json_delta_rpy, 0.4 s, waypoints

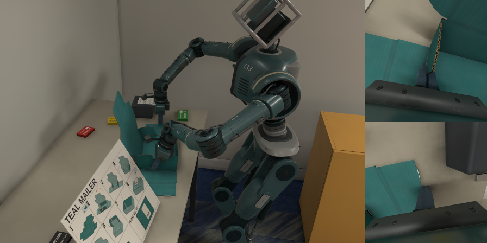R 452 -282 12, 0 -2 -100, -4 -100 2, 0. L 492 117 18, 41 -1 -91, -1 -100 1, 2. Base. Camera 499 1432 986, -8 -87 -49, -100 8 3

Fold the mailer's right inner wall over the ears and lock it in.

{"right": {"position": {"x": 1.0, "y": 6.3, "z": 5.1}, "rotation": {"roll": 0.5, "pitch": 0.0, "yaw": 0.1}}, "left": {"position": {"x": 0.0, "y": 0.9, "z": -12.8}, "rotation": {"roll": -0.1, "pitch": -0.1, "yaw": 0.2}, "grip": 0.00}, "base": {"forward": 0.1, "left": 0.0, "turn_left": 0.0}}
